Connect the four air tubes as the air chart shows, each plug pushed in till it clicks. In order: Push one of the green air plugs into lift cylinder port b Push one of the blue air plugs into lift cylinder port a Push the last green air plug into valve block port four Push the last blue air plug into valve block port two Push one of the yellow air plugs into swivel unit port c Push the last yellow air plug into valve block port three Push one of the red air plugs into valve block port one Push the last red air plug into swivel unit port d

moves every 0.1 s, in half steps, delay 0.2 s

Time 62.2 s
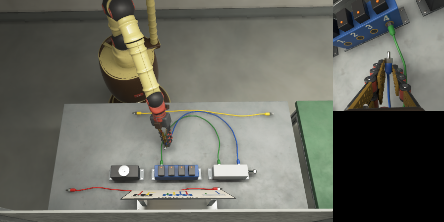C565 R497863373519588456407530521015e449737478

R541514458528478526500
R530512460521482518500
R520510463513486512500
R509506472506492505500
R500502480502496501500
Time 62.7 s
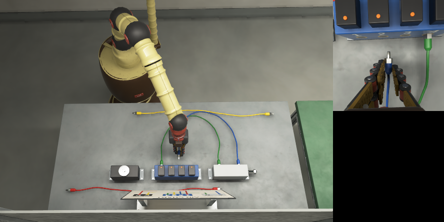C565 R512868360502599484400501498015e466751452

R498498489
hold
hold
hold
hold
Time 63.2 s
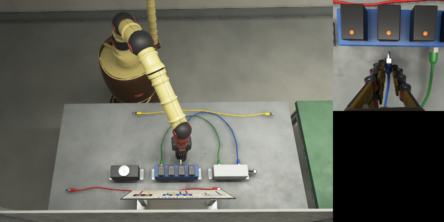C565 R513869356501599486400500495015e468753449

R497496498
R498496493502498501500
R497496490
R497496490
R497494490
